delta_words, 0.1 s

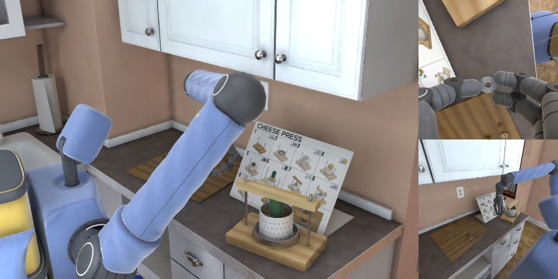R 5 746 1486, 0 100 1, -92 0 -38, 15, tips 0 -21 159, 15 16 160, -15 16 160. Base. Camera 1826, -1 39 92, 100 3 0

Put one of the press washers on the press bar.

R right 28 up 26 near 37 cw 5 close 15t500504498i500497499m500497499 B500500500
